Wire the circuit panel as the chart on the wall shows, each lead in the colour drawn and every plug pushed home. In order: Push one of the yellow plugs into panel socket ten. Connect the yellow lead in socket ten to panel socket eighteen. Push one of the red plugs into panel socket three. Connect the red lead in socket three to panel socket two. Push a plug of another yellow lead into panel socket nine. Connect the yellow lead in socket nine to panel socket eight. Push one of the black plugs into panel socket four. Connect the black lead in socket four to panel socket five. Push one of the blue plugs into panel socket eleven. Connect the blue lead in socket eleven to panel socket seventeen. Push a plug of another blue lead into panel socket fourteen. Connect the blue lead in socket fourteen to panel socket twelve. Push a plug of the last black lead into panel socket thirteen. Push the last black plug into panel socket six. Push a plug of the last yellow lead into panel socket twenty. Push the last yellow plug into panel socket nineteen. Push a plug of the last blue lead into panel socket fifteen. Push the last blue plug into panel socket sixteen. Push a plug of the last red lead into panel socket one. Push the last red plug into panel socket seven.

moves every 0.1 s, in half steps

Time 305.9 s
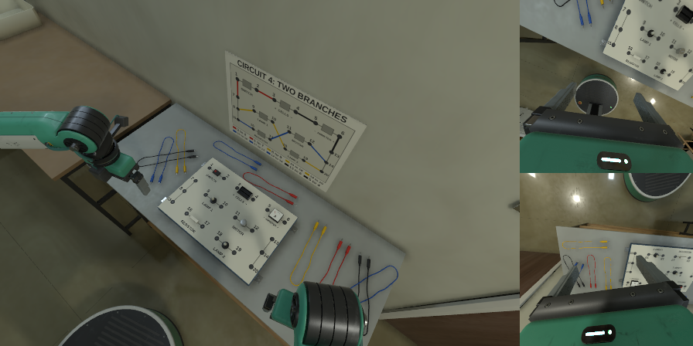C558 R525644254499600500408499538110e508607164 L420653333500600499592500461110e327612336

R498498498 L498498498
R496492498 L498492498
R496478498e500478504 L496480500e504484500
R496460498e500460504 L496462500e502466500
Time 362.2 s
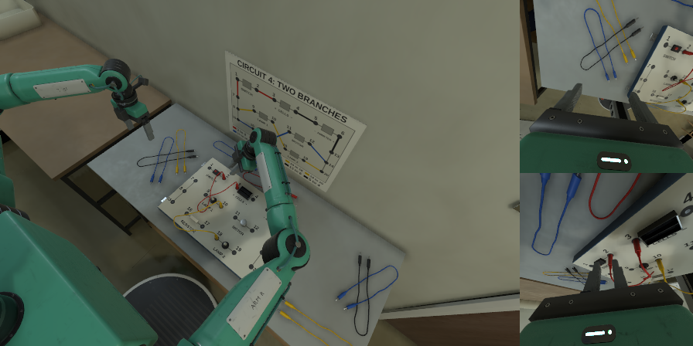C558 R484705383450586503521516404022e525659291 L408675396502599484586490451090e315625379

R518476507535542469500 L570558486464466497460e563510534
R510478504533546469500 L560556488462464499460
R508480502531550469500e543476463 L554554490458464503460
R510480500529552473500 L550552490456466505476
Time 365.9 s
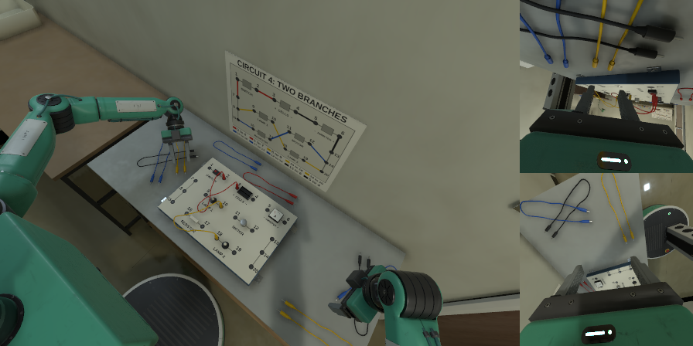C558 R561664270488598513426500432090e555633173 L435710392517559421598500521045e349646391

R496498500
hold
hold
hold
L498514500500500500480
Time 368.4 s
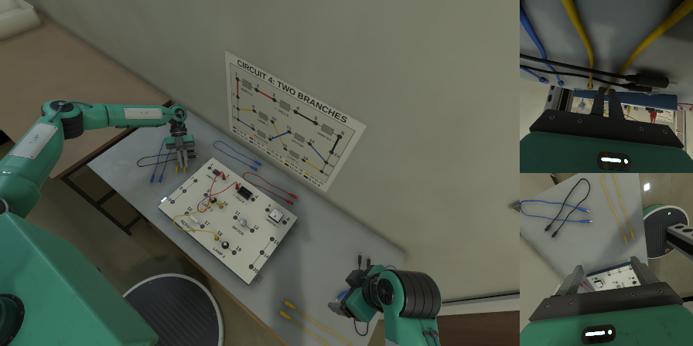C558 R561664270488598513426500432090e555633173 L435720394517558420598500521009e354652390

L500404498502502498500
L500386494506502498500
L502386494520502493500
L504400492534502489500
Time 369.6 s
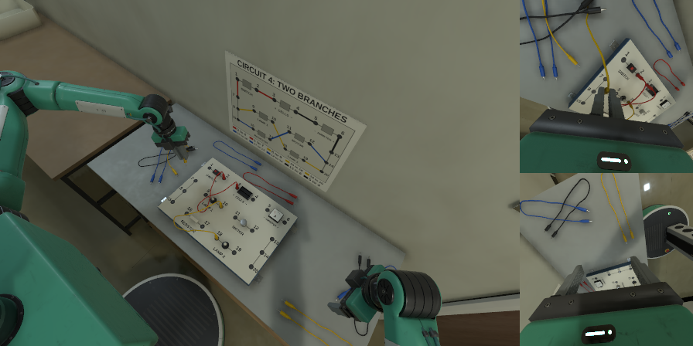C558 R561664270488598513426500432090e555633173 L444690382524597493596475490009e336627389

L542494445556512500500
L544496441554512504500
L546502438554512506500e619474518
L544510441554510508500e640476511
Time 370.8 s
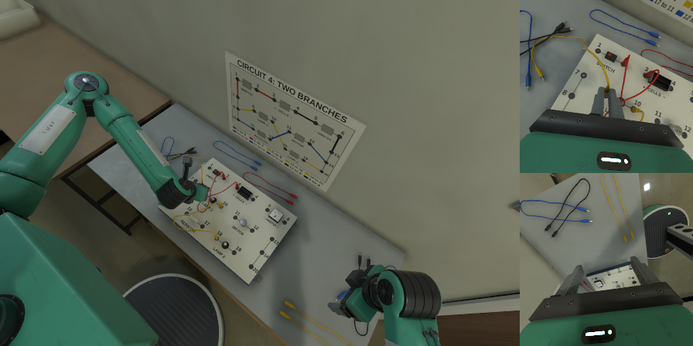C558 R561664270488598513426500432090e555633173 L460703361520582554594500466009e386626391

hold
hold
hold
hold
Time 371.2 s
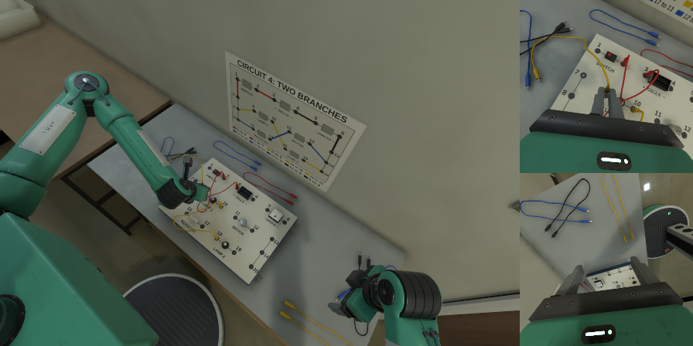C558 R561664270488598513426500432090e555633173 L460703361520582554594500466009e386626391

hold
hold
L498500500
hold
hold
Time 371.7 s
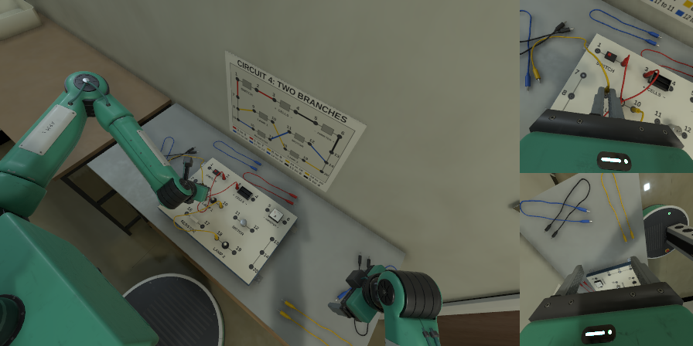C558 R561664270488598513426500432090e555633173 L460703361519582554594500466009e386626391

hold
hold
hold
hold
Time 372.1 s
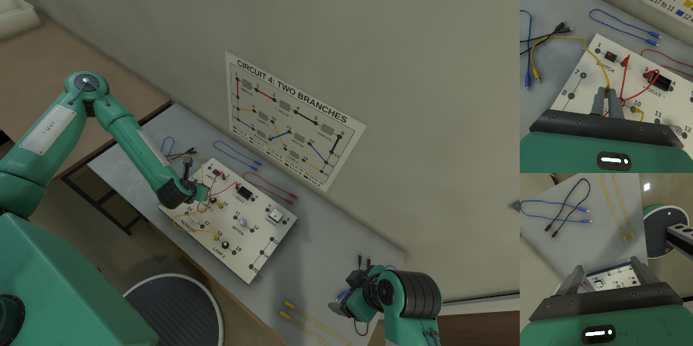C558 R561664270488598513426500432090e555633173 L460703361519582554594500466009e386626391

L500512490
L499526480502500498500
L499528484
L498520494
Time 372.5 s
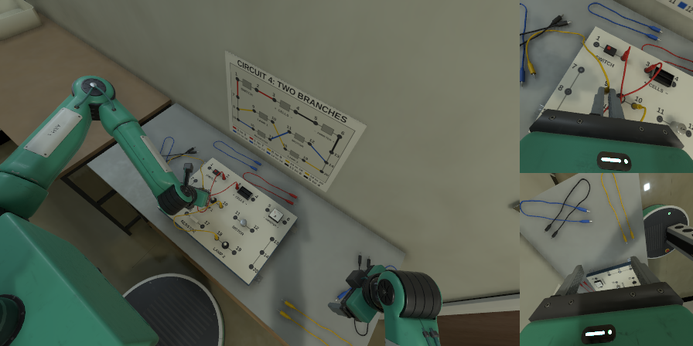C558 R561664270488598513426500432090e555633173 L460708358520581555594500466009e389629391

L498512504
L498508506
L500506508
L500504506
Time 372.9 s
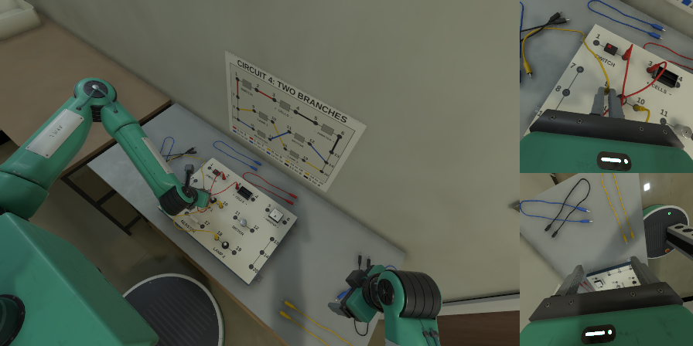C558 R561664270488598513426500432090e555633173 L461710359520581555594500466009e389631391

L498504502
L496504498
hold
hold
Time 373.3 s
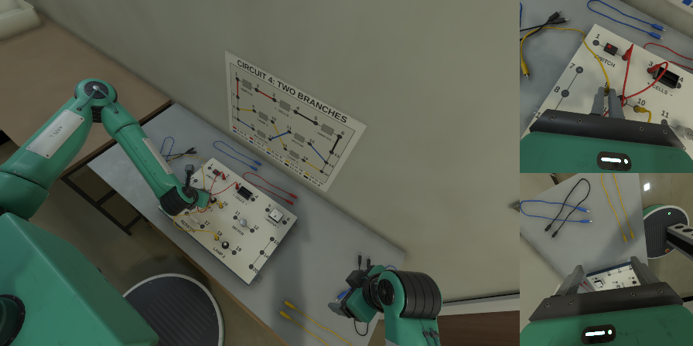C558 R561664270488598513426500432090e555633173 L461711359521581555594499466009e389631391

L498508498504500500500
L498516498508500498500
L498518500
L498518502502500500500
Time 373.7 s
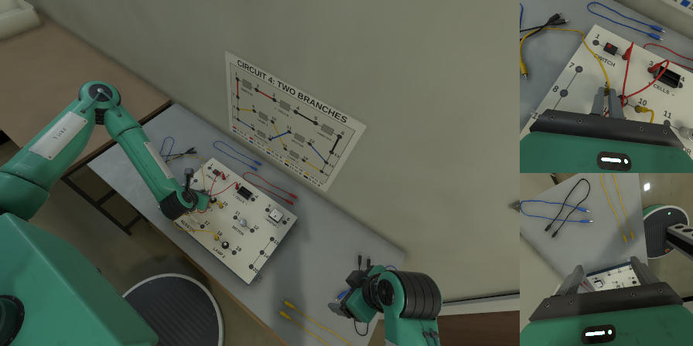C558 R561664270488598513426500432090e555633173 L461712359521578559594500466009e391633390

L498520502
L498520504496500502500
L498514502
L498512502
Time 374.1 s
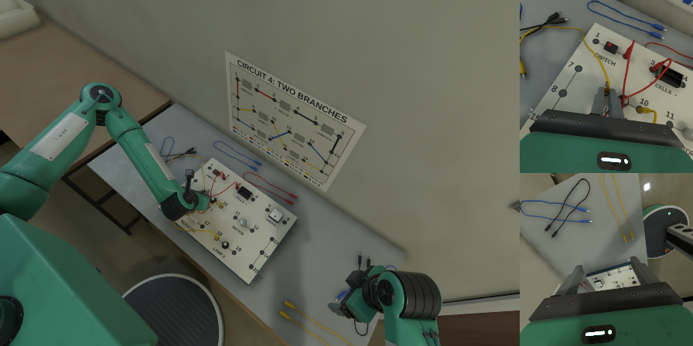C558 R561664270488598513426500432090e555633173 L461714359521578559594500466009e391634390

L498504500498500500500
L498496498500500500500
hold
hold
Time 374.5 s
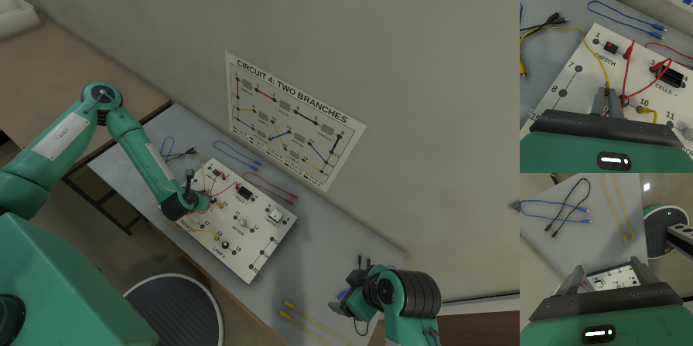C558 R561664270488598513426500432090e555634173 L461714359521578559594501466009e391634390

hold
hold
L498498498500502500513
L496500498
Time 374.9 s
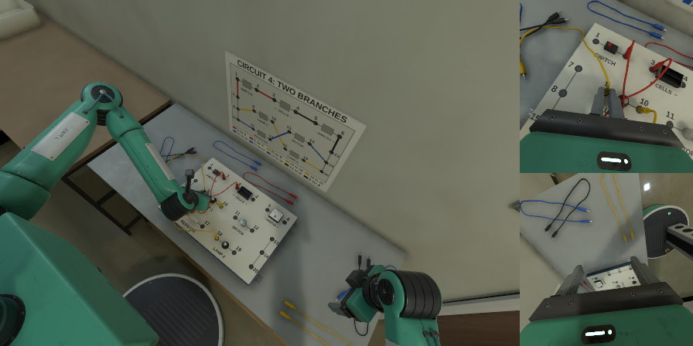C558 R561664270488598513426500432090e555633173 L461714359521578559594500466020e391634390

hold
hold
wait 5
L496498500
hold
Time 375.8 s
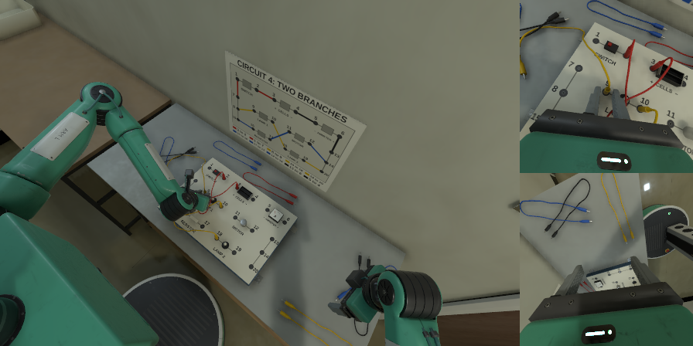C558 R561664270488598513426500432090e555633173 L460714359521578559594501465022e391634390

hold
L498500500
hold
L496496498
L491476484
L487450470
L485422458494498498500
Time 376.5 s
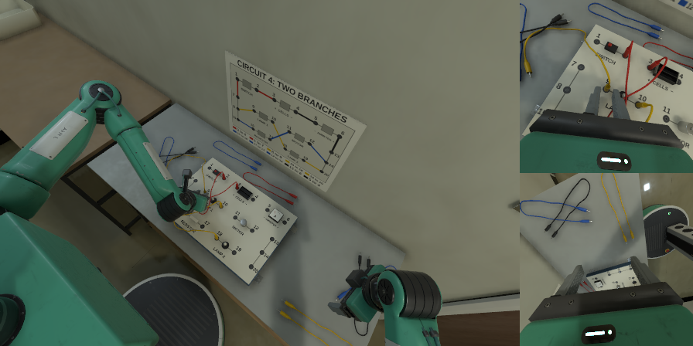C558 R561664270488598513426500432090e555633173 L459709356521578559594500465022e391631390

L485404456486498496500
L487404468470494491500
L489416482454492488523
L486434496444490488500
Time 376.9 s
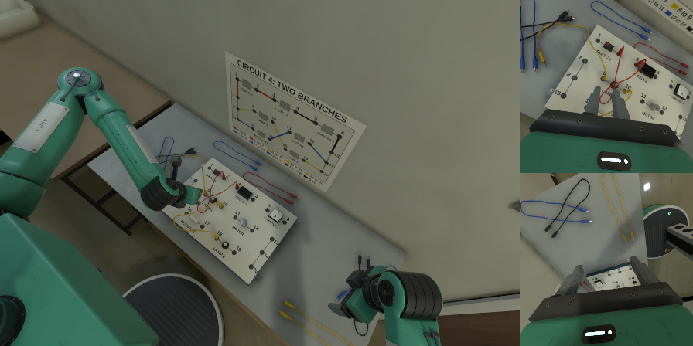C558 R561664270488598513426500432090e555633173 L457690349524587543595489470033e380623392

L480450507440490490500
L473470519440488492500
L465484527440488494500
L455500536440488498500
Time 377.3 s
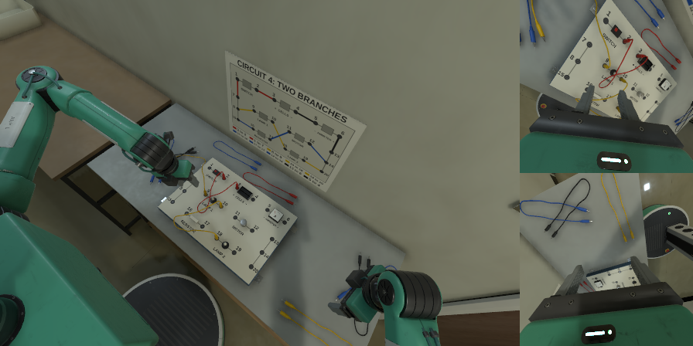C558 R561664270488598513426500432090e555633173 L452683353527596505596474486045e354625392

L447510542442488500500
L440524548444490504500e405532477
L436532552446490506500e423528477
Re502498504 L434540556448490508500
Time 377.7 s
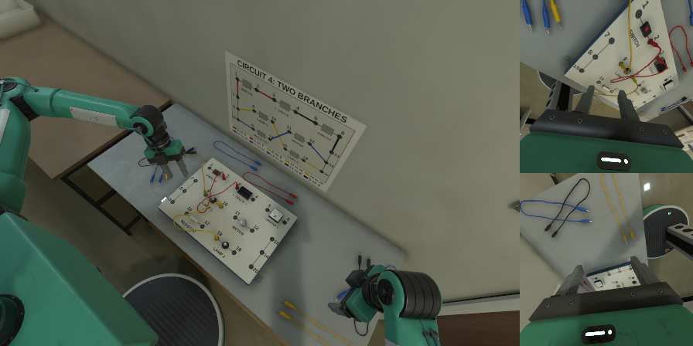C558 R561664270488598513426500432090e555634173 L440687363525591467597475505045e333632388

L434542556450492508500
L434546554450494510500
L436552552450494514500
L440556552452494516500
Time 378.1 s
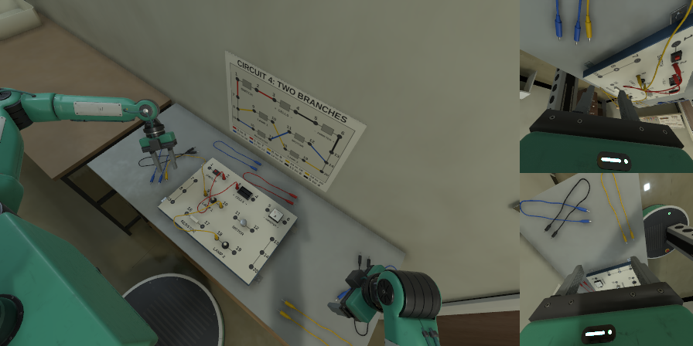C558 R561664270488598513426500432090e555633173 L427697375522575438597486518045e326638385

L444558548454496516500
L453558538468498511500
L467550525482500507500
L480528513
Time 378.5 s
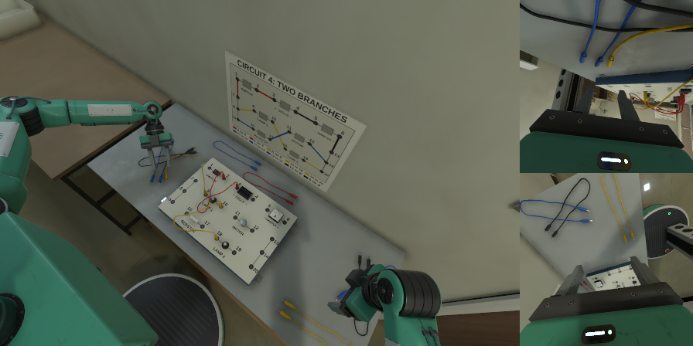C558 R561664270488598513426500432090e555633173 L417709384518559421598499521045e329645385

L492510502498500502500
hold
hold
L500498500
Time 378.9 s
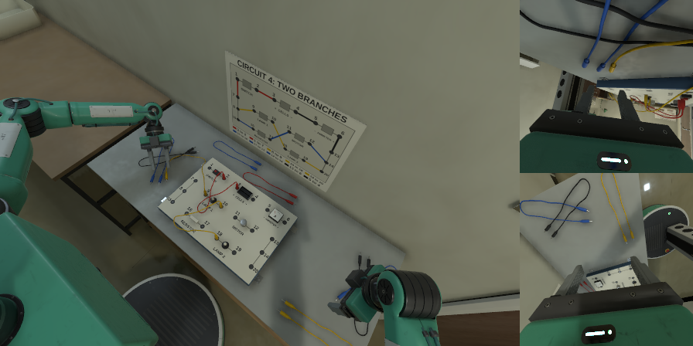C558 R561664270488598513426500432090e555633173 L417710384517559421598500521045e329646385

hold
L500498500
L502498500
hold
hold
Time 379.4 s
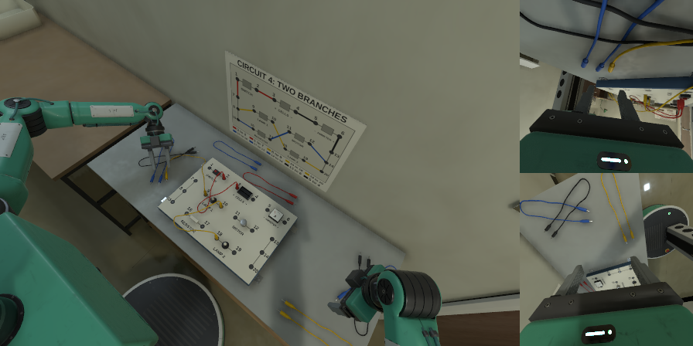C558 R561664270488598513426500432090e555633173 L417710384517559421598500521045e330646385

L498498498
hold
L500506494500500500474
L506518488
L507534484
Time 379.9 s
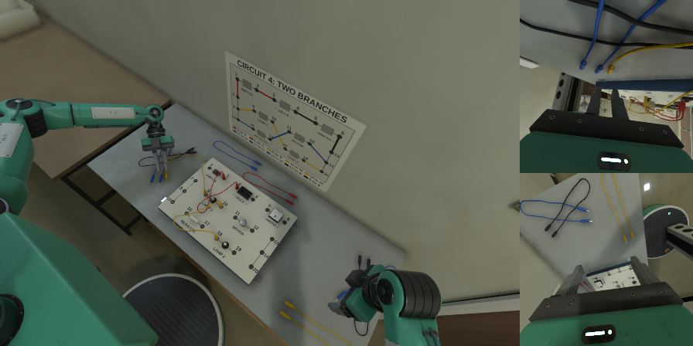C558 R561664270488598513426500432090e555633173 L418713383517559421598500521019e330647385

L507544482502502500500
L506542486
L504534490
L502524496
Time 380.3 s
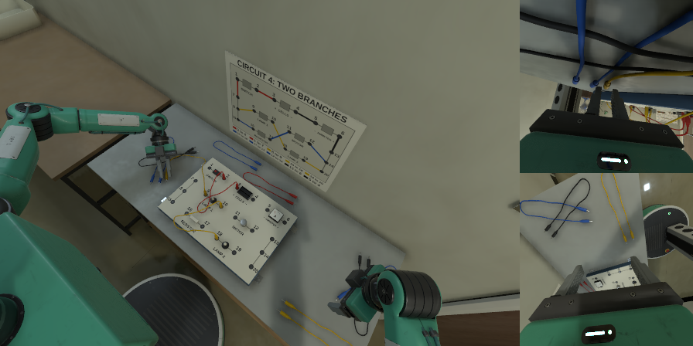C558 R561664270488598513426500432090e555633173 L419721380517559421598500521019e333651386

L500514498
L498506498
L498502498
L498500502
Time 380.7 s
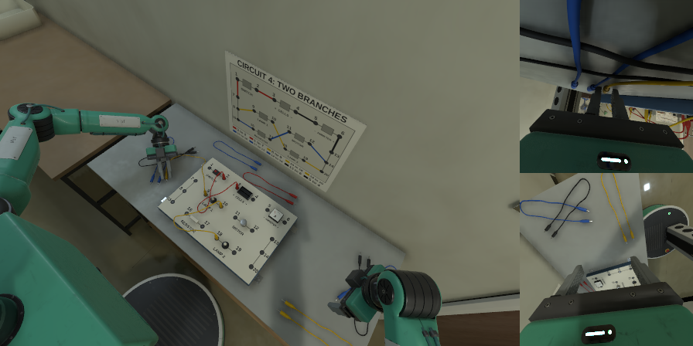C558 R561664270488598513426500432090e555633173 L419723380517559421598500521019e333652386

L496500508
L494500512
L494500514
L496502512
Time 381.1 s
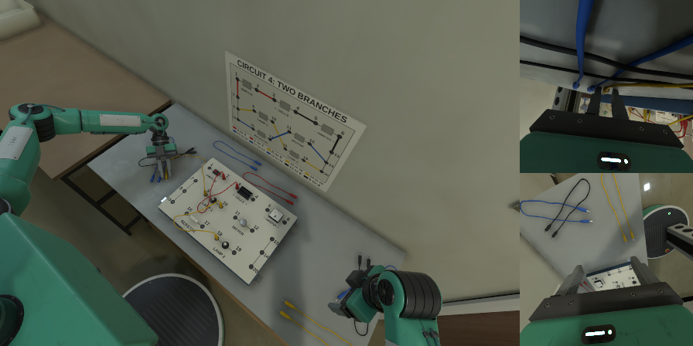C558 R561664270488598513426500432090e555633173 L419723383517559421598500521019e334652386

L498504506e506498502
Le508496504
hold
L498506502500500500481
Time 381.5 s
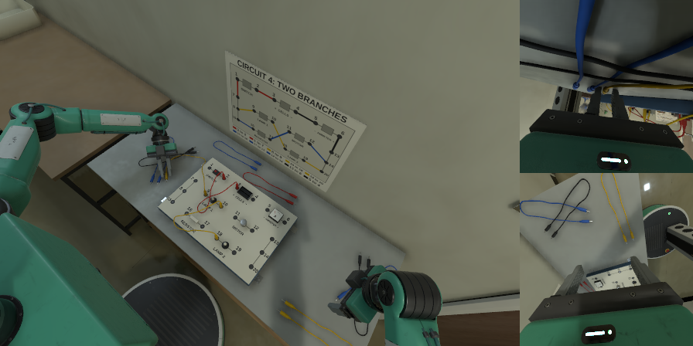C558 R561664270488598513426500432090e555633173 L419723383517558421598500520019e335651386

hold
hold
hold
hold
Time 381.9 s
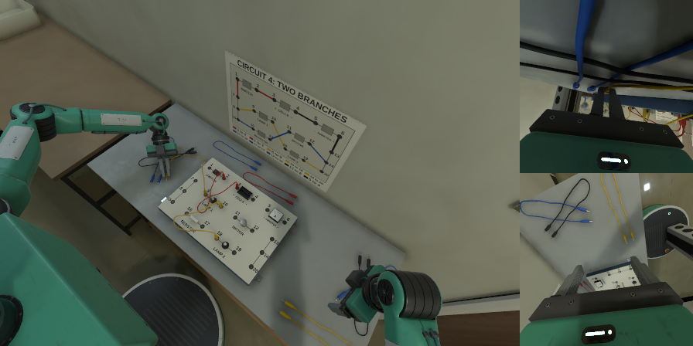C558 R561664270488598513426500432090e555633173 L419723383517558420598500520010e335651386

hold
L500474496
L504438492
L510406486514500500500
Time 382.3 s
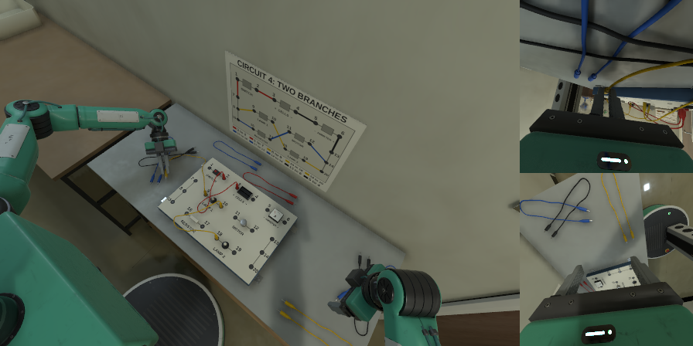C558 R561664270488598513426500432090e555633173 L419715382517560422598500521010e333649386

L515400479530502501500
L521410475544502503500
L525426473554502504500e482444499
L527444471560502506500e496450502
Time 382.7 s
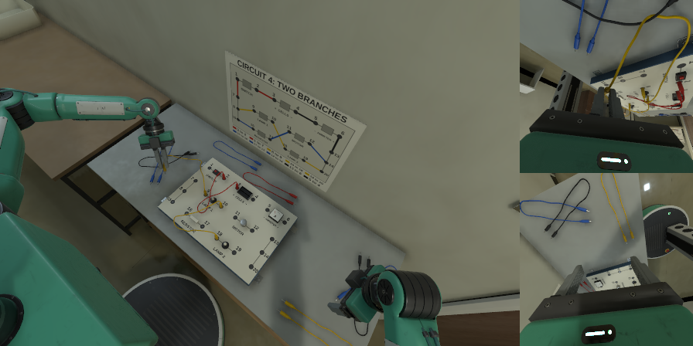C558 R561664270488598513426500432090e555633173 L424698377514583446598495518010e326638385

L529458471562502506500e514458508
L533472469562502506500
L533482469562504508500
L533490471562504510500
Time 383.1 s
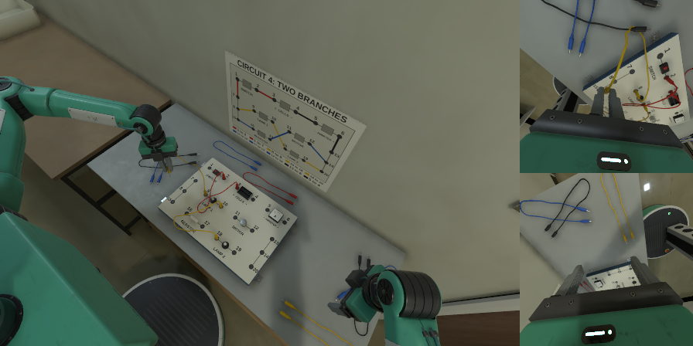C558 R561664270488598513426500432090e555633173 L431692371508599488599493513010e332630387

L531496473562502510500
L527504475564502510500
L525512477562504512500e623482522
L521524481562504514500
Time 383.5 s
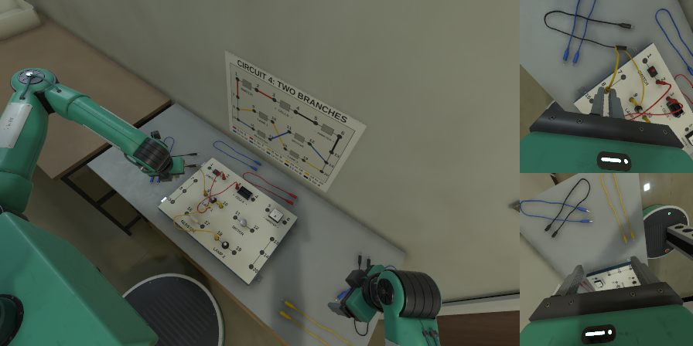C558 R561664270488598513426500432090e555633173 L437694366501594533600496509010e353626392

L517536483560502512500
L512546488542502509500
L506550492524502505500
L500534498
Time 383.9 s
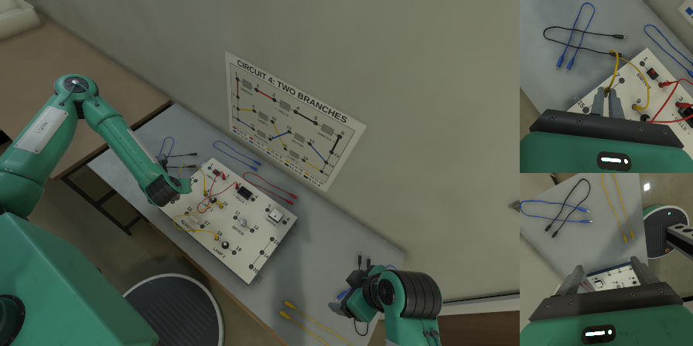C558 R561664270488598513426500432090e555633173 L439704364496582558600500507010e376630393

hold
hold
hold
hold
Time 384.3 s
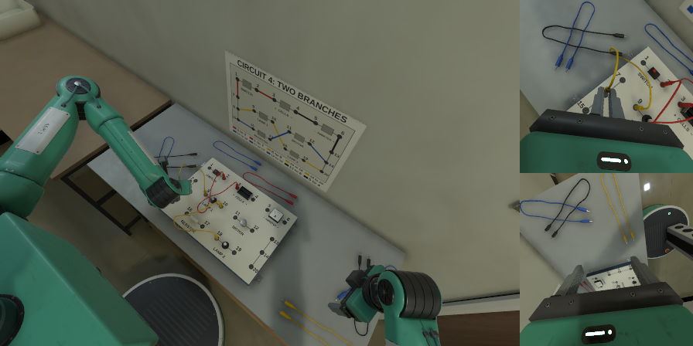C558 R561664270488598513426500432090e555633173 L439705364496582558600500507010e376631393

hold
L496500500
hold
hold
hold
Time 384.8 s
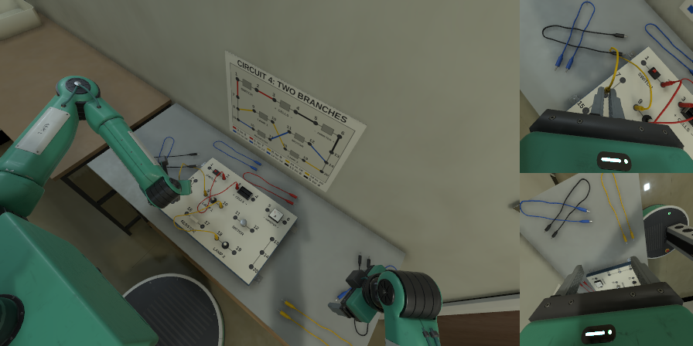C558 R561664270488598513426500432090e555633173 L439705364496582558600500507010e376631393

L502514492
L503528484
L504530488
L500520496
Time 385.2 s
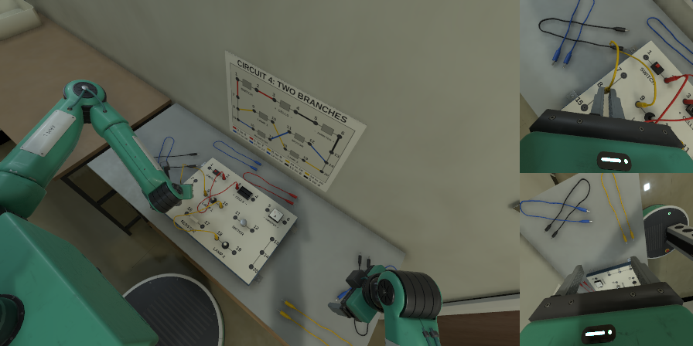C558 R561664270488598513426500432090e555633173 L440709362496582558600500507010e379635392

L496514502
L496508506
L496506508
L496504508
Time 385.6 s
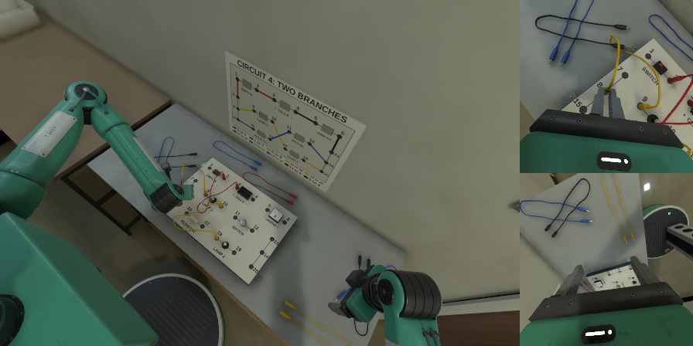C558 R561664270488598513426500432090e555633173 L440712363496582558600500507010e379636392

L496504502
L498504498
hold
hold
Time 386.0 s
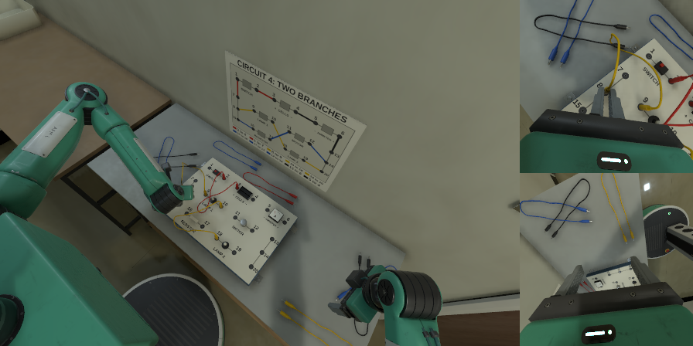C558 R561664270488598513426500432090e555633173 L440712363496581558600500507010e379636392

hold
hold
hold
L498508498502500500500
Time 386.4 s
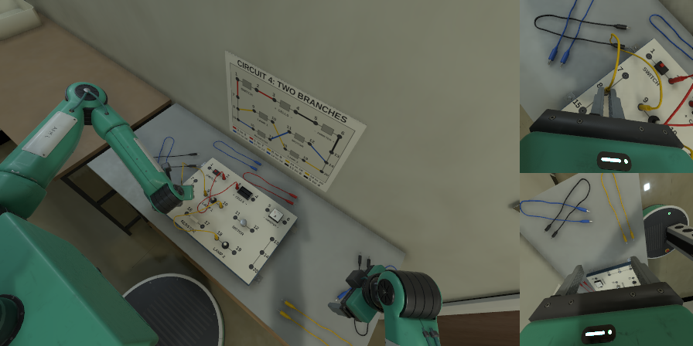C558 R561664270488598513426500432090e555633173 L440712363496581558600500507010e379636392

L498516500
L498520500502500500500
L498518502
L496520502496500500500
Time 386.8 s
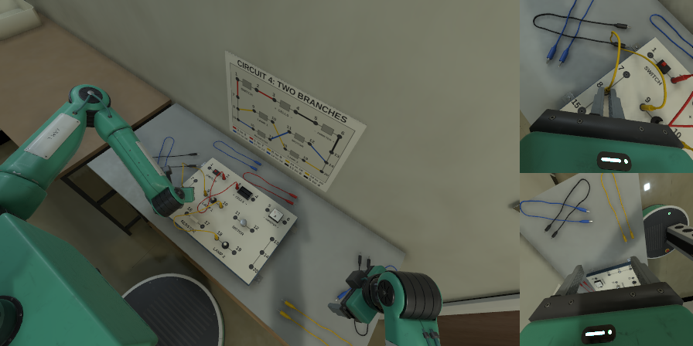C558 R561664270488598513426500432090e555633173 L440715363496580560600500507010e381638392

L496518504
L496516502
L496514502
L498506500498500500500
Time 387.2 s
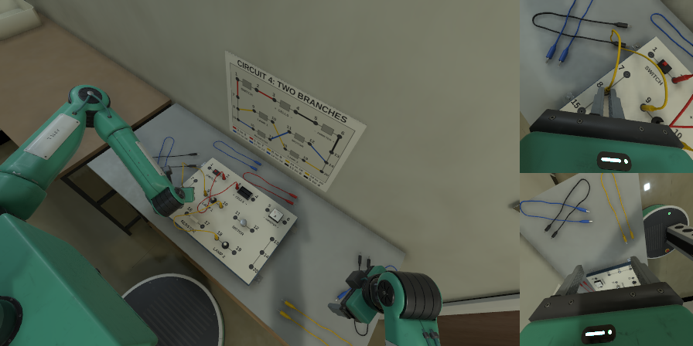C558 R561664270488598513426500432090e555633173 L440715363496580560600500507010e380638392

L498500500500500500500
L498498498
hold
hold
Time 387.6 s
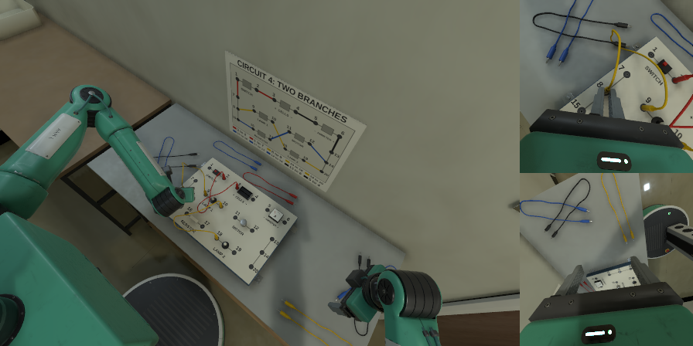C558 R561664270488598513426500432090e555633173 L440715363496580560600500507010e381638392

hold
L496498498500500500512
L496500498
hold
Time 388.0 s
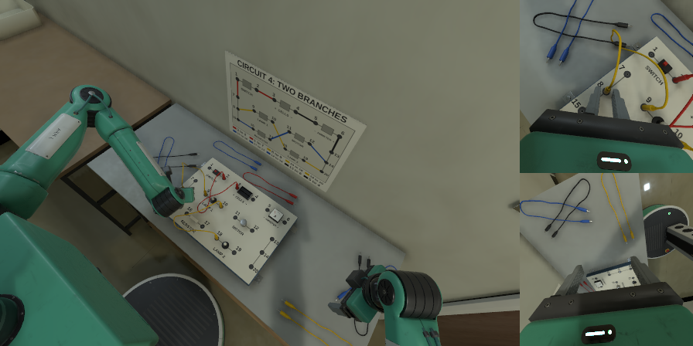C558 R561664270488598513426500432090e555633173 L440715363496580560600500507022e381638392

hold
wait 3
L505476484500498500500
L517452469496496500500e538458497
L539434463488486490500e540442497
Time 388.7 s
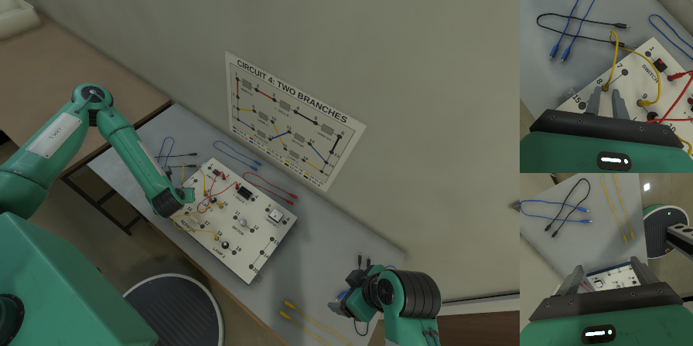C558 R561664270488598513426500432090e555633173 L442711360495581559600500508022e384635392

Re502498504 L557428466479474481500e524454495
L563432472473466473500
L561440482471460469523
L558448488469458467500
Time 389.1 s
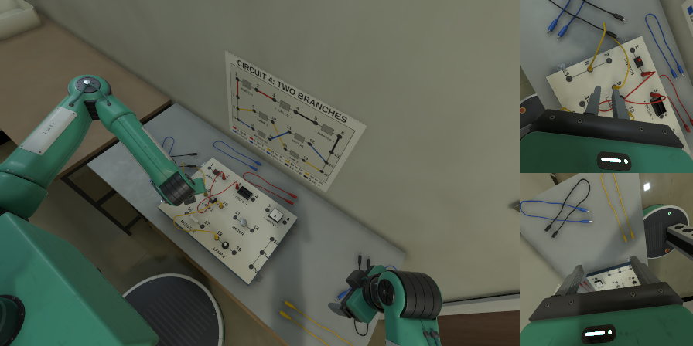C558 R561664270488598513426500432090e555633173 L455696354498590543594487532022e387629391

L554452492471456467500
L546456496471456467500
L538460503471454467500
L524464511471454467500
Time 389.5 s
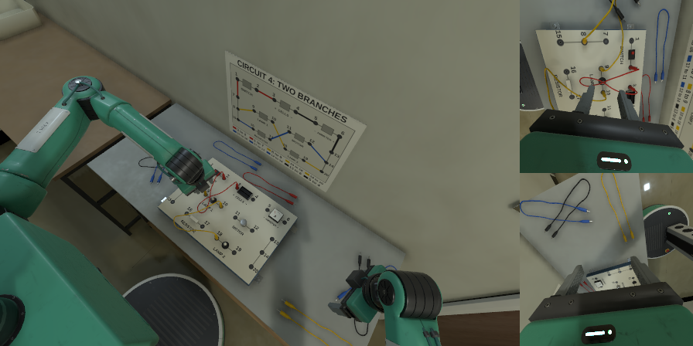C558 R561664270488598513426500432090e555633173 L465687353509597523573478565045e382631392

L513466518473456467500
L497470526471456467500
L481474535471456467500
L461478545471458467500
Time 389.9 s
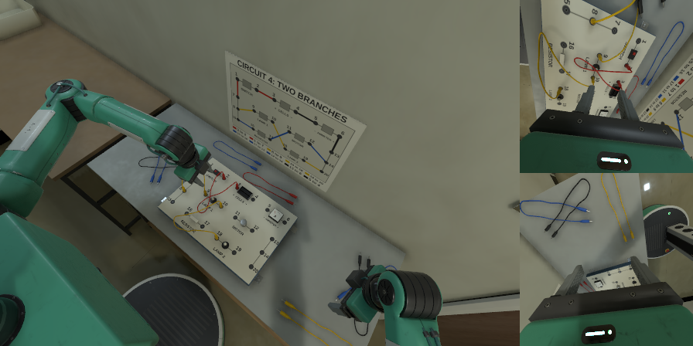C558 R561664270488598513426500432090e555633173 L466681358527596508542481588045e366635393

L444482552471462467500
L428486560473468467500e345518471
L418490565475472469500e336512457
L410496567477478471500e340506443
